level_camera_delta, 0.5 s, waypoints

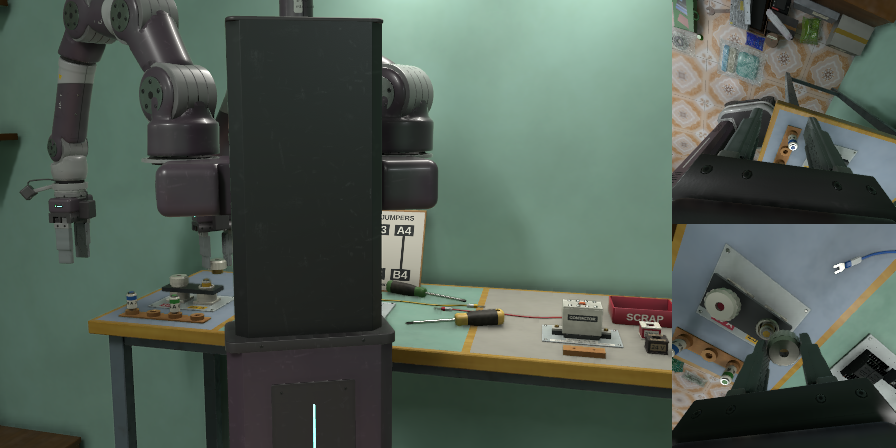R -272 318 1535, 1 100 0, 86 -1 50, 40. L -549 277 1416, 0 100 0, 16 0 99, 55. Base. Camera 416, 0 15 99, 100 1 0

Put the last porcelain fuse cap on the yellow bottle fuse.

R472501489499475501490 L500500500 B500500500
